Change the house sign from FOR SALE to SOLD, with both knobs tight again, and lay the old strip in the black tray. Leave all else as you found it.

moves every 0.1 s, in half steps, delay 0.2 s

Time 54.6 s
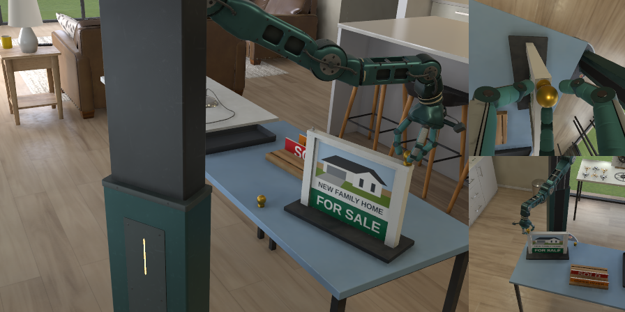C525 R624648575474596492408473473041t500471652i525514652m475514653e557582567

R499500501500498500500
R499498501500494500500t500505500i496498500m505497500
R499500501500486500500t500501500i499499500m502499499
R500500500500472500500t500508497i490494496m511494495
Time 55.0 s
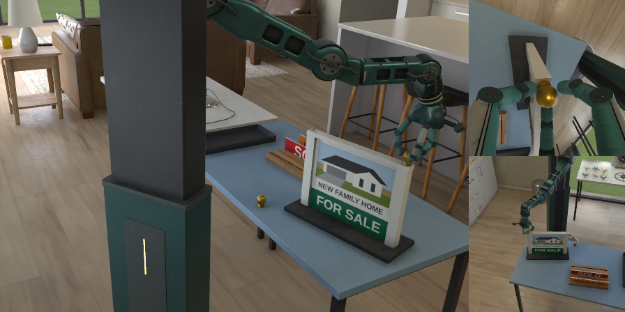C525 R624648575474596492408473472032t500476652i521512652m479512653e557582567

R497500500500438500500t500514493i481489490m519489489
R497498503500406500500
R497498503500390500500t500513494m518490490
R496496502500386500500t500515493i480489488m520488488
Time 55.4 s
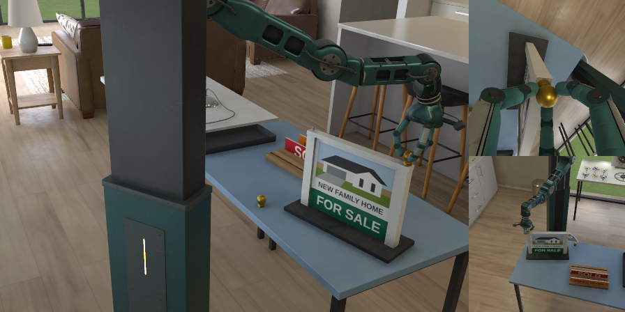C525 R624648575478596483422472443026t500479651i519511652m482510651e557583567

R497496500500386500500t500518492i477487486m524486486
R497496500500386500500t500519491i476486485m525486485
R497496500500386500500
R497496500500386500500t500518491m524486485
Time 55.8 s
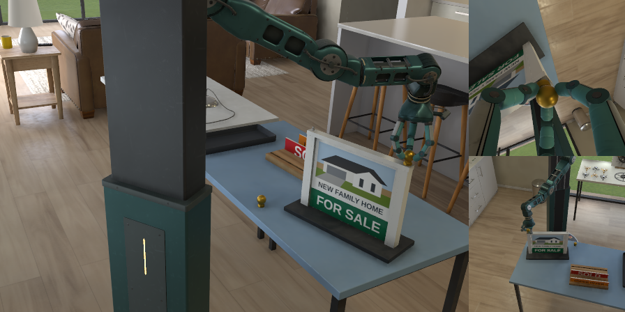C525 R623649575497596472489472405025t500479651i518511651m482510651e558581567

R499496499501386501500
R499496499500386500500t500517491i477487486m523487486
R499496499500386500500
R500496497497386500500
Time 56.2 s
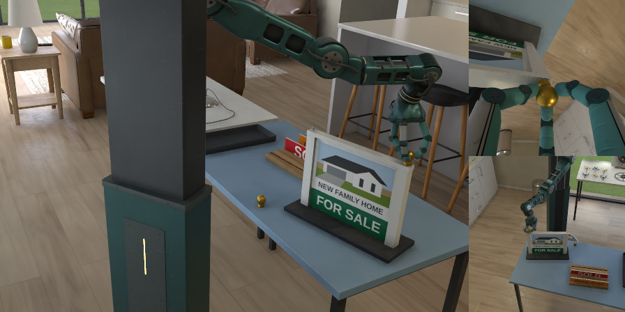C525 R623648575518596479563472427025t500479651i518511651m482510651e559580567

R500496497497386500500
R500496497497386500500
R500496497500386500500
R501496499500386500500
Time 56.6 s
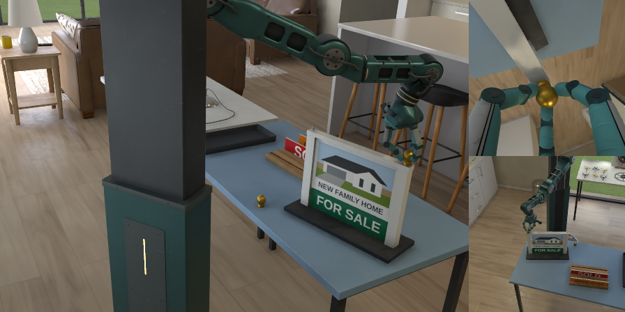C525 R623648574528596500596472498025t500479651i518511651m482510651e559579567

R503496497499386499500
R501496499496386499500t500518491m524486485
R503496500497386497500
R503496500499386499500
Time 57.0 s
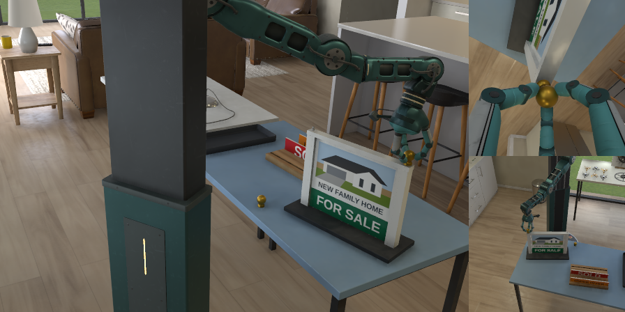C525 R623648574519596521567472569025t500479651i518511651m482510651e559579568

R503496500499386499500
R504496501499384499500
R503496503499386499500
R503496503500386497500
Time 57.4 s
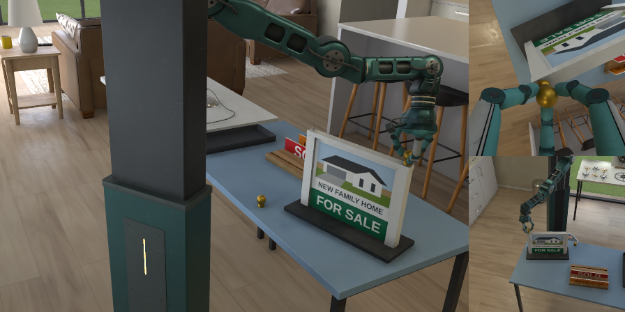C525 R624648574498596528494472596025t500479651i518511651m482510651e558580568

R503496503500386497500
R502496504500384497500
R502496504500384497500
R500496503500394497500
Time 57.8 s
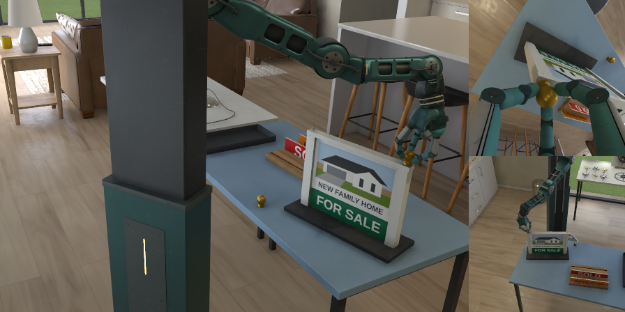C525 R624648575477596517426471560025t500479651i518511651m483510651e558581568

R501496501500432497500
hold
hold
R501496499501500499500
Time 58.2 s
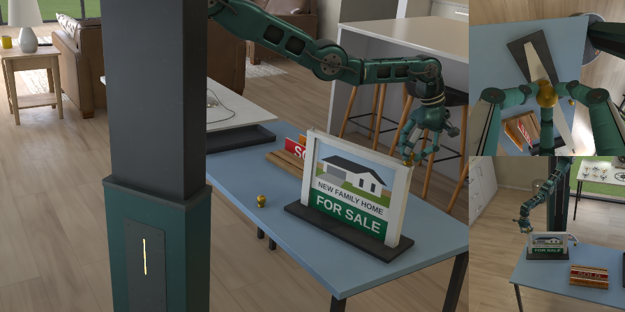C525 R624648575472596501404472506025t500479651i518511651m483510651e557582568

hold
hold
Rt500513494i482490490m518489490
R500496500500502500500t500505498i494496497m506496497
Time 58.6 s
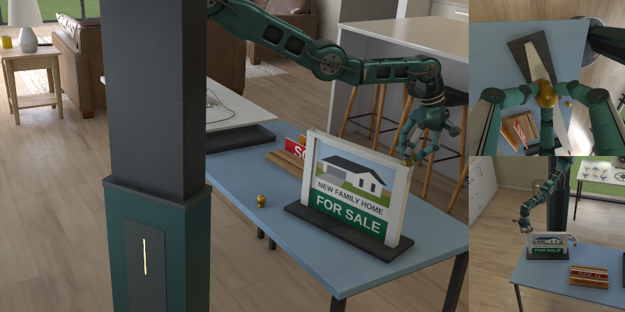C525 R624648575472596502404472506025t500479651i518511651m482510651e557582567

R500496500500506500500t500499500i501500500m499500500
R501496499500518500500t500499500
R500496497500554500500t500498500i501501500m499501500
R497498497500592500500t500498500i501501500m499501500
R496500496500612500500t500497499i503501499m498501499
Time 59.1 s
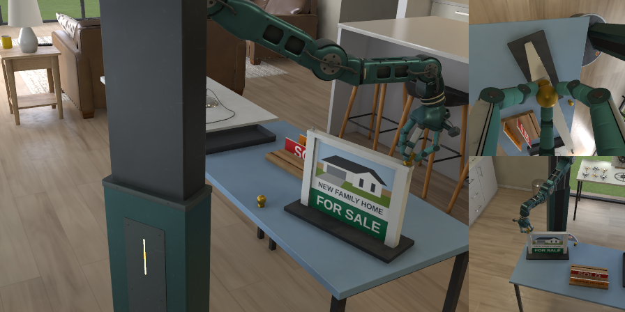C525 R624648575473596505405472516030t500477652i520512652m480511652e558582567

R496502496500614500500
R496500499499614499500t500499500i502501500
R497500500500616500500
R496500502500616500500t500500501m498501501
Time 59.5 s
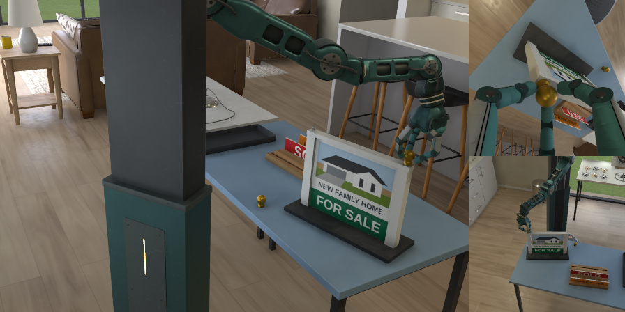C525 R624648574484596523445472579035t500474651i522513651m478513651e557582568

R496500502499614501500t500498501i501501501m498501501
R496500502499614501500m498501501
R496498502500614500500m498501501
R496498502500614500500t500499500
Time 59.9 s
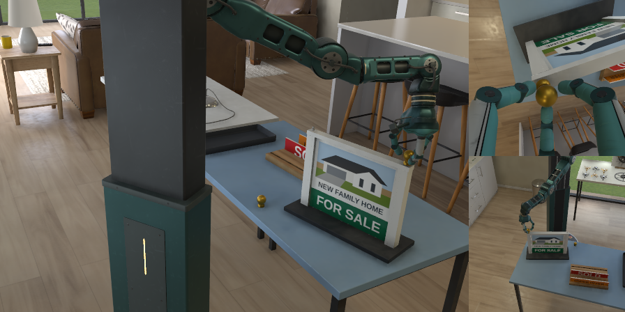C525 R624648574507596526523473593038t500473652i524514652m477513652e559580568

R497500503501614499500t500499500i501500500
R499500501501614499500
R499500501501614501500
R500498503501616501500
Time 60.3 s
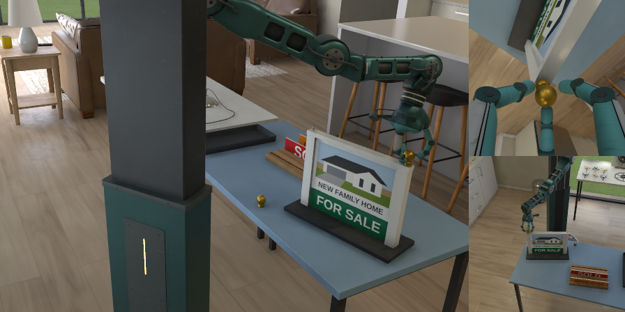C525 R623648575525596513584472546040t500472652i524514652m475514653e558580568

R500498503500616500500
R500502503500614500500
R501500501500614500500
R503500500501614499500
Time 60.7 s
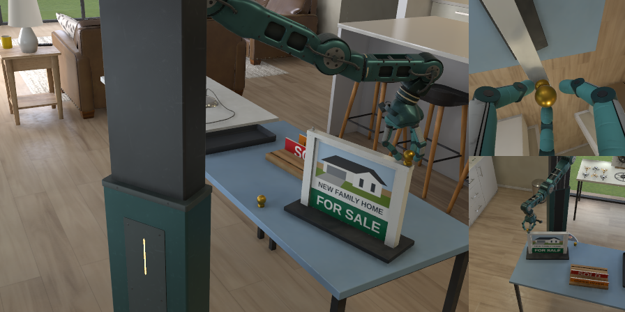C525 R623648575526596490590472468041t500471652i525514652m475514653e559579568

R503500500501616499500
R503500500503616500500
R503498500503614500500
R503500500500614500500
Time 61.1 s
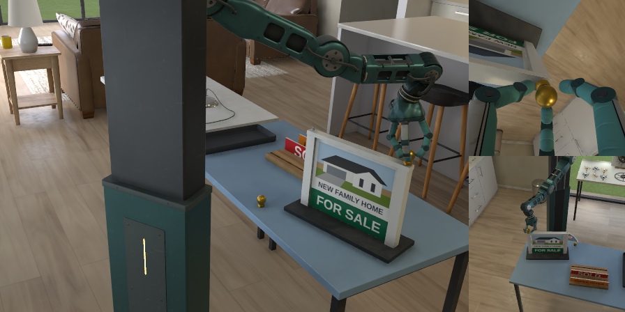C525 R624648575511596474536472411041t500471652i525514652m475514653e558580567

R503500500500616500500
R503500500500614500500
R503502497500614500500
R503500497500614500500
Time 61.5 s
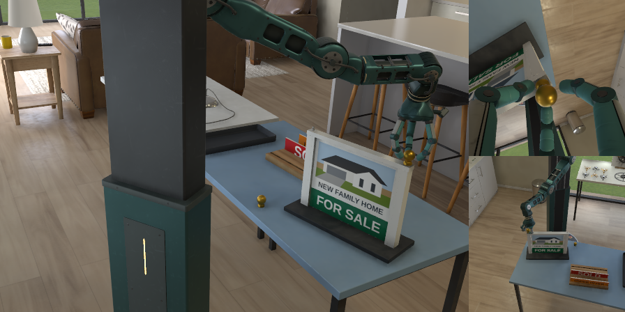C525 R624647575488596475457472414041t500471652i525514652m475514653e558581567

R501500499500608497500
R500500500500568497500
R500500503500526500500
hold
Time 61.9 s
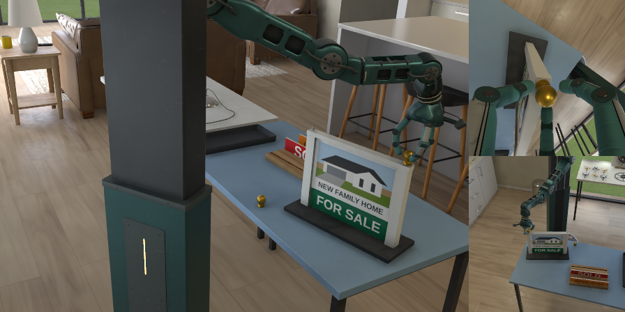C525 R624648574474596491409473469041t500471652i525514652m475514653e557583567

R500500500
hold
Rt500502500i498499500m503498500
Rt500504500i496498500m505497500
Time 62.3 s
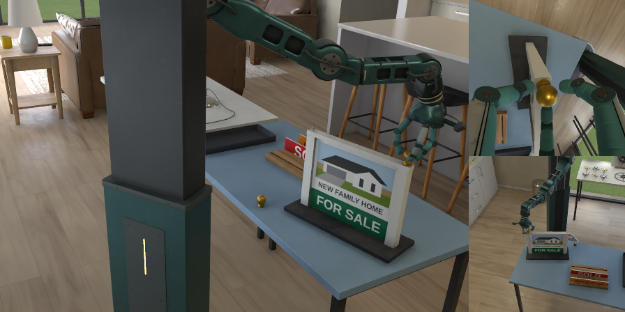C525 R624648575473596492408472473041t500471652i525514652m475514653e557582567

R499500499500498500500t500504500
Rt500504500i496498500m505497500
R499500501500494500500t500504500i496498500
R499500501500486500500t500506497i491495496m510494495
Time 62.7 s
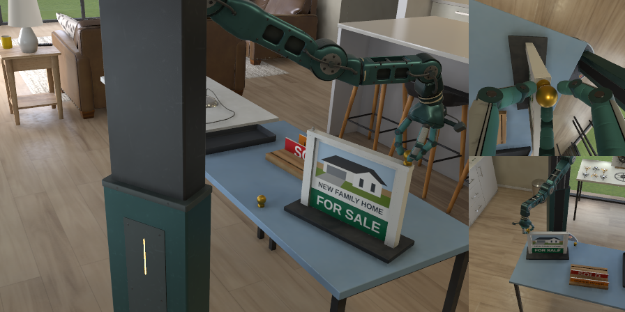C525 R624648575474596492408472472032t500476652i521512652m480512653e557582567

R499500501500470500500t500513494i483490491m518489490
R499500501500438500500t500514493i482489489m520489488
R499498501500406500500
R497496503500390500500t500514493i482489489m520488488
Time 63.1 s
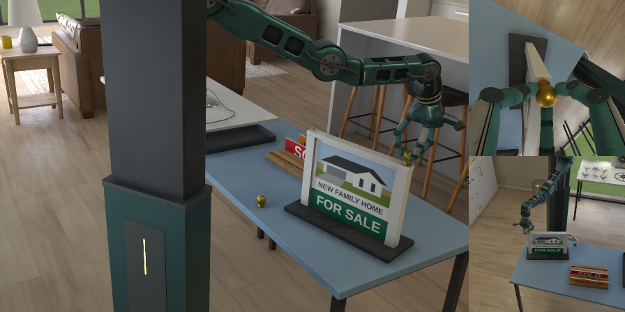C525 R624648575476596485418472451026t500478651i518511651m482510652e557582567

R497496503500386500500t500517492i478487487m523486486
R496496502500386500500t500520490i475485484m526485483
R497496500500386500500t500521489i473484482m528484481
R497496500501386501500
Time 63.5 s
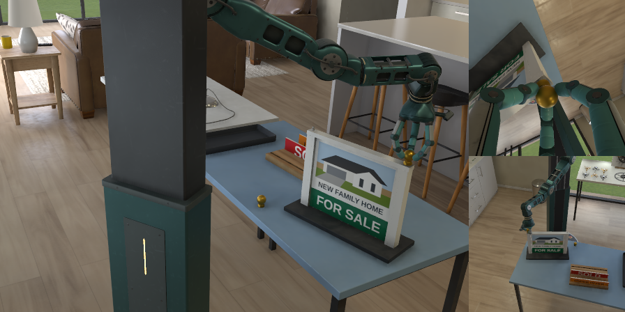C525 R623648575494596472479472406025t500478651i518510651m482510652e558582567

R496496499501388501500i474485482
R496496499500386500500
R497496497500386500500
R497496497500386500500
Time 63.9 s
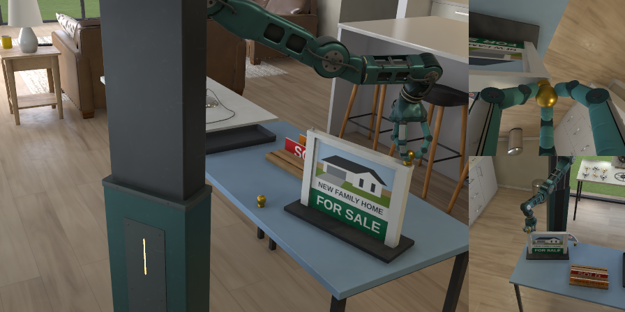C525 R623648575516596477555472422025t500479651i518510651m483510652e558580567

R497496497500386500500
R498496496499386501500
R500496497499386501500
R500496497500388500500
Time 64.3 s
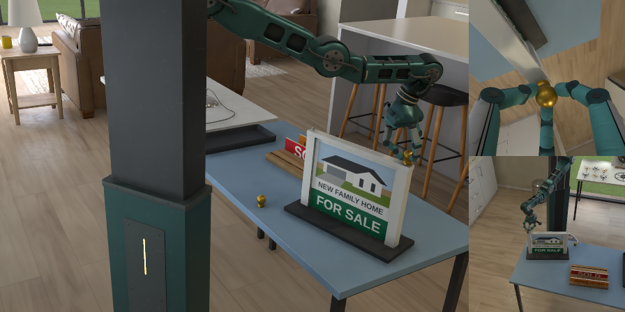C525 R623648574528596497595472488025t500479651i518510651m483510651e559579567

R500494497500388500500
R500494497499386499500
R503496497499386499500
R503494497500386500500
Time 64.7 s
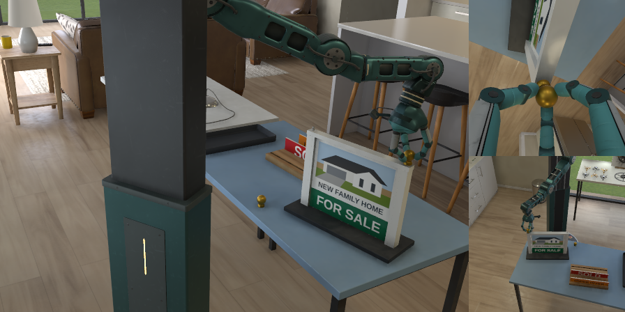C525 R623648574521596518573472562025t500479651i518510651m483510651e559579568

R501494499500386500500
R503496500499386499500
R503494500499386499500
R503494500499386499500
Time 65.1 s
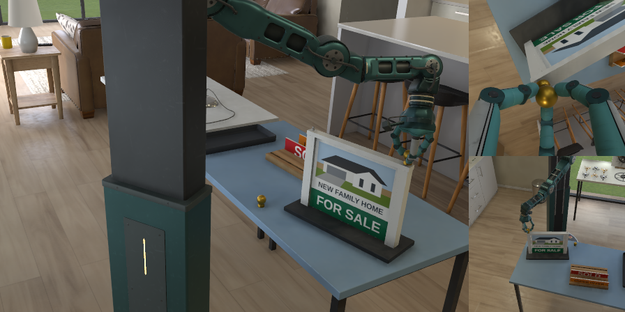C525 R624648574501596528504472596025t500479651i518510651m483510651e558581568

R503496500500386500500
R503494503500388500500
R501494501500386500500
R501494501500386497500
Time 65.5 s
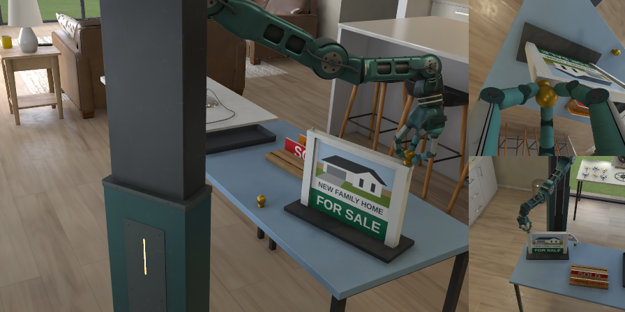C525 R624648575480596519432472568025t500479651i518510651m483510651e558581568

R501494501500394497500
R501494501500432497500
R501494499500474500500
R501496499
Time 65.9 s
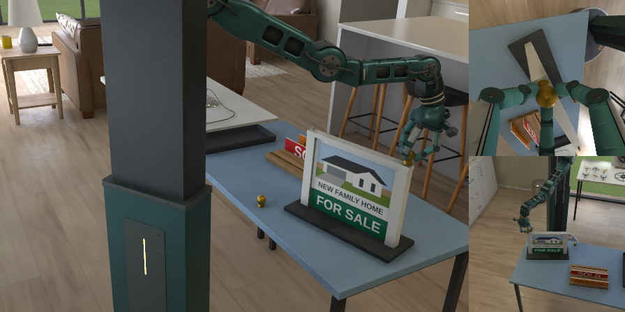C525 R624648575473596502404473508025t500479651i518510651m483510651e557583567

hold
hold
R500500500500500500500
hold
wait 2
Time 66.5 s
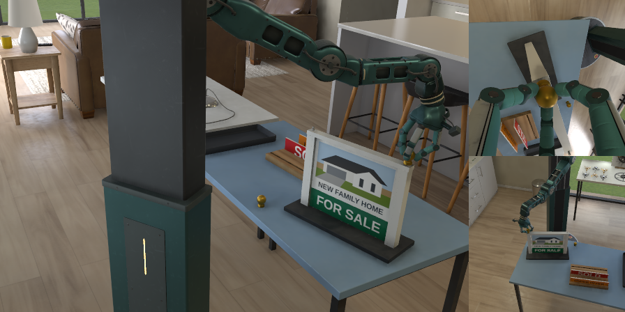C525 R624648575473596501404473506025t500479651i518510651m483510651e557583567

R500496500t500518491i477486486m524486485
R501494499500504500500t500508497i490494495m511494495
R501494499500508500500t500499500i500500501m500500501
R500496497500520500500t500499500i501500500m499500500
R498496496500556500500t500498499i501501499m499501499
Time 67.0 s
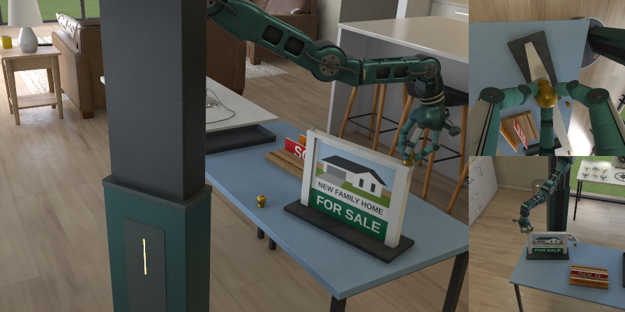C525 R624648575473596502404473507026t500478651i519511651m482510652e557583567

R498498496500594500500i501501499m499501499
R496502496500612500500t500498500i502501499m499501499
R494502497499614501500
R494502497499614501500t500500501
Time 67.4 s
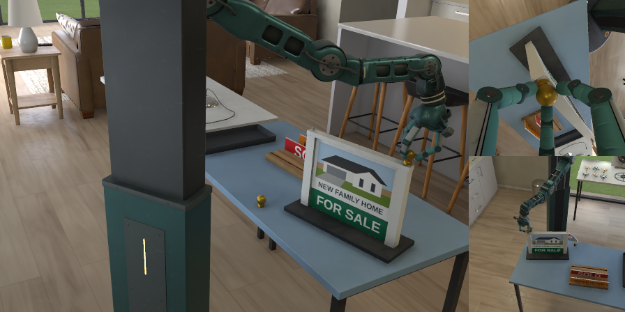C525 R624647574477596515418473550031t500476651i521512651m479512652e557583567

R496500499500616500500t500501500
R497500500500616500500t500499500i501501501m497502500
R496500502500614500500
R496498502500614500500t500498501i502501501
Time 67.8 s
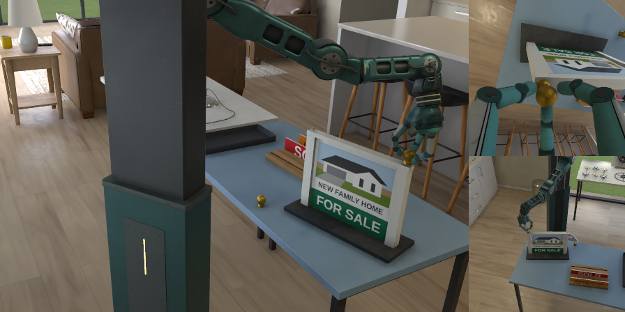C525 R623647574496596527483473595033t500475651i522513651m479512652e558581568

R496500502501614501500t500498501
R496500502501614501500t500498501
R496500502500616500500i501501500
R499500501500614500500
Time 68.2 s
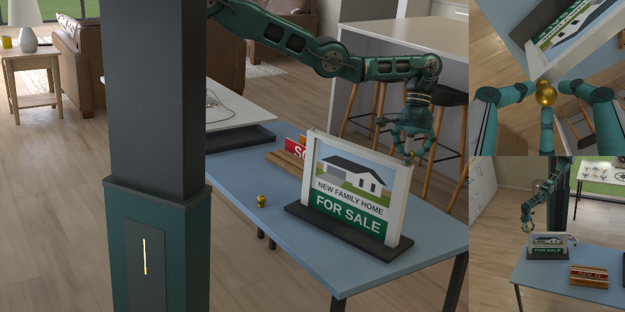C525 R623647574517596522559472576038t500473652i524514652m476514652e559579568

R500498503500614500500t500499500
R500498503500614500500
R500500503500616500500
R500500503500616500500
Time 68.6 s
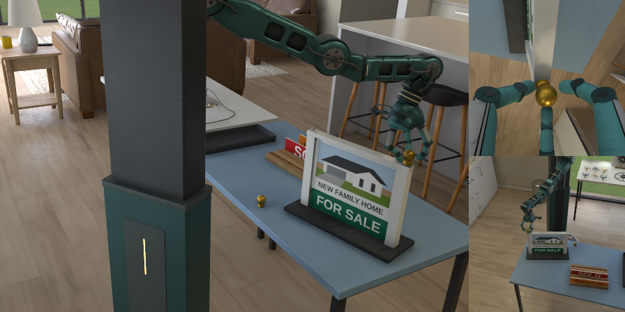C525 R623647575528596502596472507040t500472652i525514652m476514652e559579568

R501500501503616500500
R501500501503614500500
R503500500500614500500
R503498500500616500500
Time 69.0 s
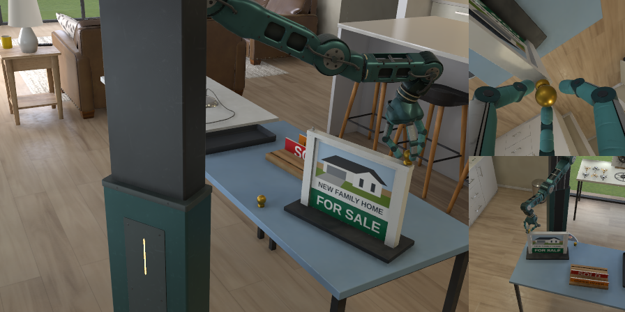C525 R623647575520596481569472433040t500471652i525514652m476514652e559580567

R503500500501614499500
R503500500501614499500
R504500498500616500500
R504500498500614500500
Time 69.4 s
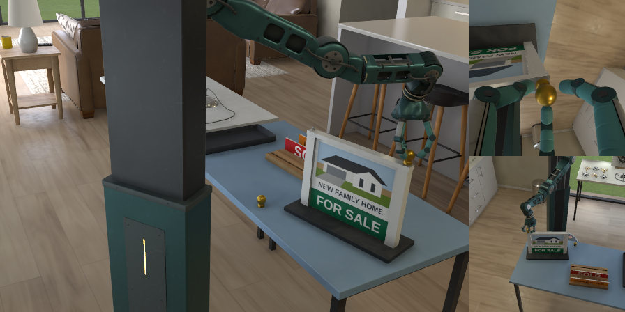C525 R624647575499596472497472404040t500471652i525514652m476514652e558581567

R503500497500614500500
R501500499500614500500
R501500499500606497500
R501500501500568497500
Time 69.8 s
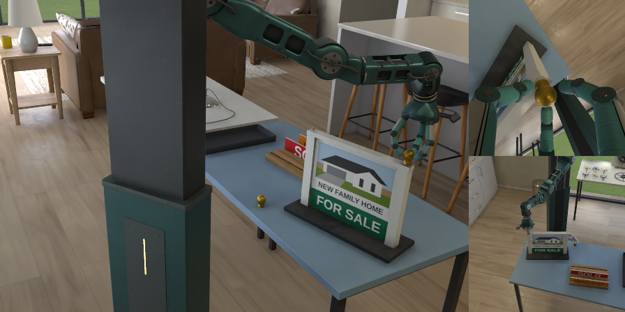C525 R624647574478596482426472438040t500471652i525514652m476514652e558582567

R499500501500526500500
hold
hold
R500502500t500502500i498499500m501499500
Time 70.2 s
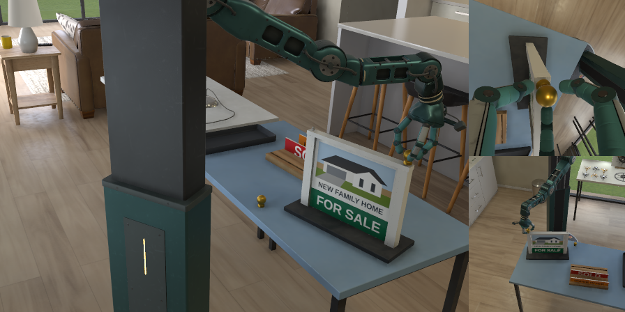C525 R624647575474596492408473473040t500471652i525514652m476514652e557582567

Rt500505500i497498500m503498500
R500502500500498500500
R500500500500494500500t500505500i497498500m503498500
R499500501500486500500t500504500i497498500m503498500
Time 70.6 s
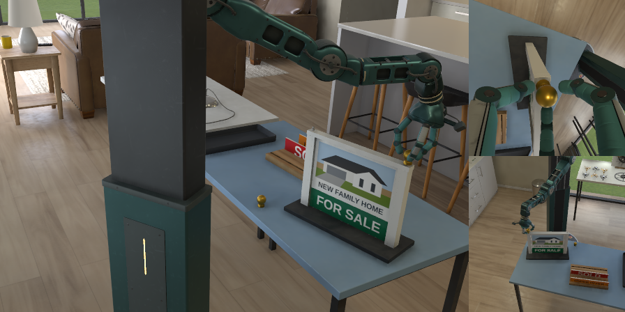C525 R624648575474596492408472473036t500474652i523513652m477513652e557582567

R499498501500472500500i497498500
R497500503500440500500t500504498i496497498m504497498
R496500502500412500500t500512494i486492493m514492493
R496500502500398500500t500519490i478487487m522487487
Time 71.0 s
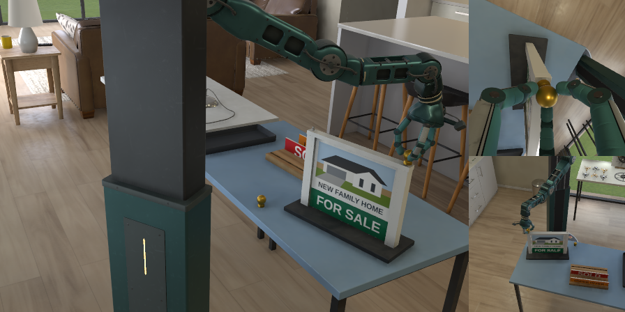C525 R624648575475596488414472458030t500477653i520511652m480512652e557582567

R496498502500394500500t500518491i479488488
R496496502500392500500t500520491i478487487m522487487
R496496502500394500500t500521489i475486484m524486485
R496496499500394500500t500522488i474485483m525485484
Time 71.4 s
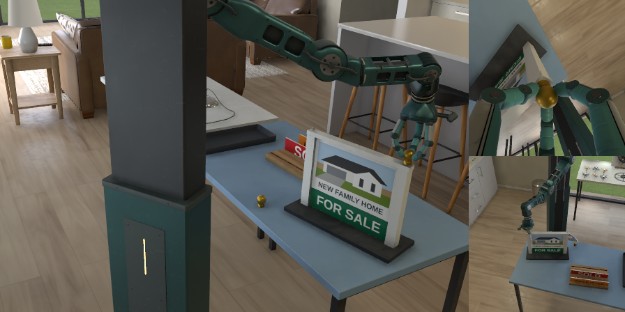C525 R624648575490596474465472411025t500479651i518510651m482511651e557582567

R496496499500394500500i475485483
R496496499501394501500t500521489i476486484m524486485
R497496497499394501500
R497496497499394501500
